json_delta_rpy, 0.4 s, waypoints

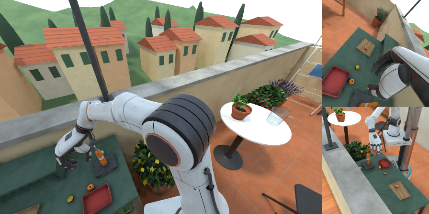R 388 466 994, 0 0 -100, -21 98 0, 38, tips 21 37 176, 34 96 178, 9 96 178, -14 57 94, -30 55 84. Base. Camera 25 141 1565, 77 -16 -62, -20 -98 0

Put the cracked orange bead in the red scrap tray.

{"arm": {"position": {"x": 83.5, "y": -43.2, "z": 27.0}, "rotation": {"roll": -0.5, "pitch": 0.3, "yaw": 0.0}, "thumb": {"thumb_x": 0.3, "thumb_y": 0.4, "thumb_z": 0.0}, "index": {"index_x": 0.0, "index_y": 0.3, "index_z": 0.0}, "middle": {"middle_x": 0.0, "middle_y": -0.6, "middle_z": 0.0}, "ring": {"ring_x": 0.0, "ring_y": 0.0, "ring_z": 0.3}, "little": {"little_x": 0.5, "little_y": 0.1, "little_z": 0.1}}, "base": {"forward": 0.0, "left": -0.1, "turn_left": 0.0}}
